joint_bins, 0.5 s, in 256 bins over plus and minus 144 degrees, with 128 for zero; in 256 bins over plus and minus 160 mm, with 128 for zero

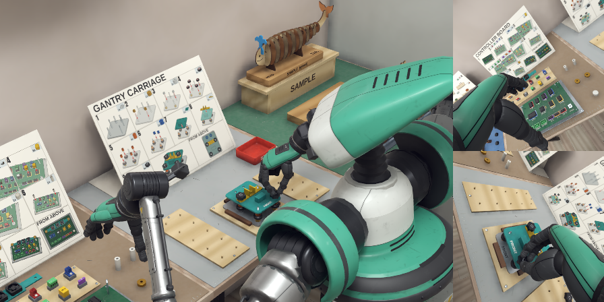R joints 115 76 -116 130 76 -45 19, 429 -179 920, 0 0 -100, 77 64 0, 3, tips 15 37 125, 23 55 124, 6 55 125, -10 40 66, -21 39 60. L joints -12 72 60 131 84 -98 25, 362 381 1115, 0 0 -100, -100 0 0, 96, tips 15 12 123, 21 -106 124, 4 -106 125, -13 -107 122, -28 -104 102. Torso joints 238. Base. Camera -591 1088 2065, 58 -61 -53, -73 -68 -1

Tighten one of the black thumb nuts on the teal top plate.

123 116 133 133 107 98 190 19 128 128 128 128 129 129 128 128 128 128 128 128 128 128 128 128 128 128 128 128 128 128 255 128 128 128 128 128 128 128 128 128 128 128 128 128 128 128 128 128 128 128
